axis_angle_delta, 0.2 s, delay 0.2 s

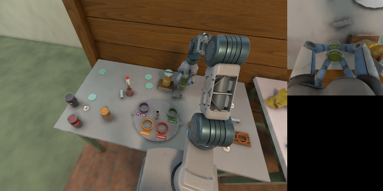R 649 45 92, 0 0 -100, 70 71 0, 52, tips 0 -37 157, 36 0 158, 0 33 158, -35 0 157. Base. Camera 10 180 756, 56 13 -82, 23 -97 0

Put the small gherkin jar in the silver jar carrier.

position: -1.5 0.2 3.9; rotation: -0.02 0.10 1.00 1.5; gripper: 3.4; thumb: 0.0 1.6 -0.6; index: -2.6 0.0 -1.1; middle: 0.0 -2.2 -1.0; ring: 2.4 0.0 -1.0
